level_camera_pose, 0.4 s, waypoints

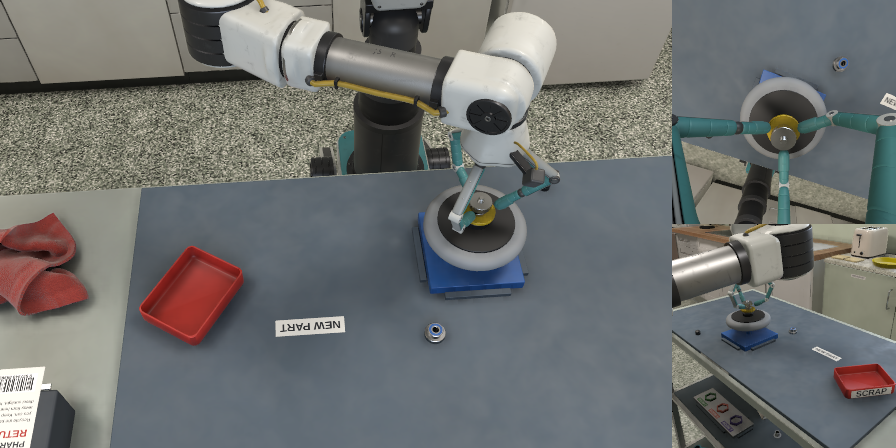R 189 819 606, 0 100 0, -100 0 9, 40, tips 0 -26 168, 23 13 168, -23 13 167. Camera 928, -1 81 59, 100 2 0
R547705401500600500400500509040t500500500i500500500m500500500

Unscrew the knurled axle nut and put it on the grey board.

R547705402500600500452500588040m499500500
